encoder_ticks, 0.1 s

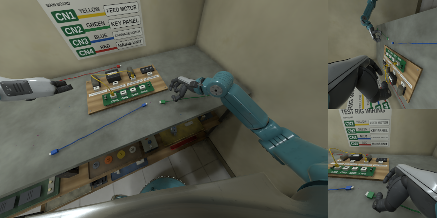R joints 37 36 -30 118 47 -62 57, 527 -96 852, -2 66 -75, 100 4 0, 19, tips 17 23 107, 17 71 108, 7 43 74. L joints 72 90 -56 131 87 -36 -52, 498 301 972, 70 12 -71, -17 98 0, 12, tips 17 -28 106, 17 -66 108, 6 -44 74. Torso joints 209. Base. Camera 181 -11 1250, 56 -8 -83, -15 -99 0
2473,2456,1706,3387,2579,1342,2691,19,17,23,107,17,71,108,7,43,74,2864,3075,1409,3538,3034,1633,1452,12,17,-28,106,17,-66,108,6,-44,74,209,0,0,2048

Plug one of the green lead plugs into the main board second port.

2461,2444,1694,3375,2561,1357,2685,19,17,24,107,17,70,108,7,43,74,2864,3074,1409,3539,3031,1632,1456,12,17,-28,106,17,-66,108,6,-44,74,209,0,0,2048
